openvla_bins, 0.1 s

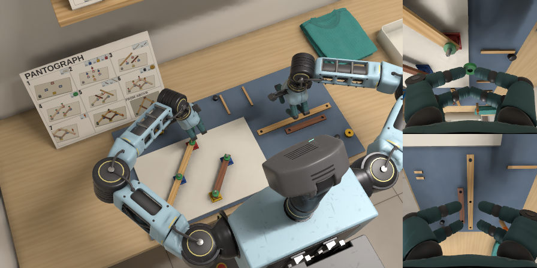R 288 -89 1470, 1 44 90, -39 -82 41, 23, tips 19 -19 109, 19 20 109, -19 19 109, -19 -19 109. L -15 -30 1498, 32 28 91, -38 -84 39, 11, tips 19 14 109, 19 -14 109, -19 -6 108, -19 6 107. Base. Camera 2242, -1 -44 -90

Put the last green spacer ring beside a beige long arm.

128 128 128 128 128 128 52 128 128 128 128 128 128 128 128 128 128 128 128 124 142 119 128 135 141 0 128 128 128 128 128 128 128 128 128 128 128 128 128 128 128
